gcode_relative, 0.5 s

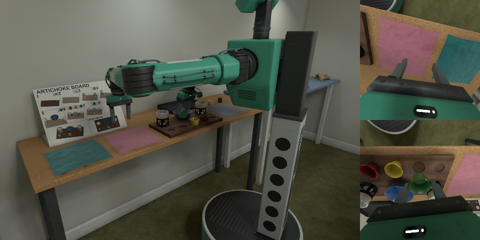R 409 113 118, 25 -3 -97, 11 99 -1, 57. L 561 429 139, 0 0 -100, 27 96 0, 68. Base. Camera -270 1142 523, 53 -77 -35, -83 -56 -1

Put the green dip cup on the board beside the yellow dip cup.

T1 G91 G1 X-0.2 Y0.2 Z-46.0 A-0.1 B-0.3 C0.4 S54.1
T2 G91 G1 X0.1 Y-0.3 Z0.1
